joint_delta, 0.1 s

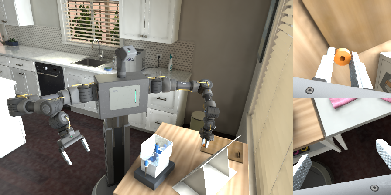R joints 100 76 -85 130 -67 -1 -69, 480 -353 284, 47 33 -82, 58 -82 0, 110. L joints 93 75 -120 102 -64 -5 29, 390 547 49, 0 0 -100, 100 7 0, 25. Torso joints 813. Base. Camera 1372 -379 1016, -83 36 -42, 38 92 4

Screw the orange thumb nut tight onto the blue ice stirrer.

R500499500499500500499500 L536478532580431498597494
